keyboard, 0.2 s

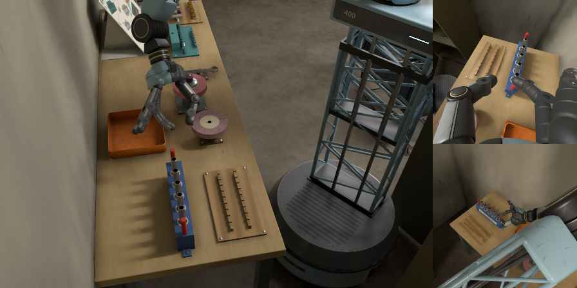R -113 816 909, 30 68 -67, -91 -3 -42, 30, tips 0 -28 176, 30 118 163, 0 26 178, -30 123 158. Camera 1884, -1 71 71, 100 1 0

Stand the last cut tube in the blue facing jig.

> d6 r11 w15 x1
